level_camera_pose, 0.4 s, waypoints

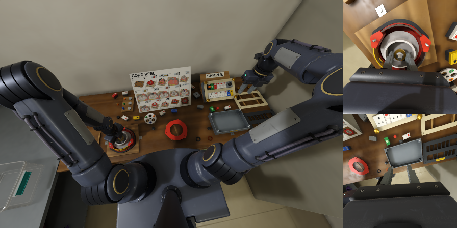R 395 471 413, 0 100 0, 100 0 -1, 40. L -332 728 236, 0 100 0, 35 0 94, 33. Base. Camera 1588, 0 87 50, 100 0 0
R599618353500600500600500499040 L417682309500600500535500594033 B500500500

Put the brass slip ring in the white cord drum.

R599618353500600500600500500040 L417686309500600500535500594027
